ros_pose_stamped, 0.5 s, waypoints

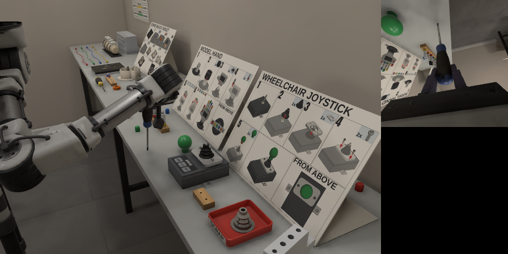R 569 -155 178, 13 80 -58, -99 17 0, 32. Base. Camera 172 -988 541, 50 75 -43, 82 -57 -4
pose: {position: {x: 0.5694, y: -0.1549, z: 0.1784}, orientation: {x: -0.573, y: 0.681, z: 0.295, w: 0.347}}
gripper: {position: 0.0324}
base: {forward: 0.0000, left: 0.0000, turn_left: 0.000}

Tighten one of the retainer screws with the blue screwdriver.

pose: {position: {x: 0.5694, y: -0.1549, z: 0.1704}, orientation: {x: -0.573, y: 0.682, z: 0.296, w: 0.346}}
gripper: {position: 0.0224}
